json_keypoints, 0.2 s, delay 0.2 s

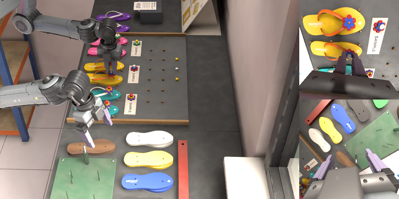R 545 -89 1005, 23 8 -97, 1 -100 -8, 94. L 303 329 874, 0 0 -100, 95 31 0, 20. Base. Camera 1195 -847 2080, -37 62 -69, 87 50 -1
{"right": {"points": [516.4, -97.8, 1121.0, 544.1, -31.7, 1009.2, 545.1, -145.4, 1000.3]}, "left": {"points": [303.7, 329.2, 994.5, 322.3, 335.3, 874.4, 284.4, 323.1, 874.5]}, "base": [0.0, 0.0, 0.000]}

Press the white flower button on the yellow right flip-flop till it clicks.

{"right": {"points": [516.4, -97.9, 1121.2, 544.1, -31.8, 1009.4, 545.1, -145.4, 1000.5]}, "left": {"points": [303.7, 329.2, 996.9, 325.4, 336.3, 876.8, 281.2, 322.1, 876.9]}, "base": [-0.1, 0.0, 0.000]}
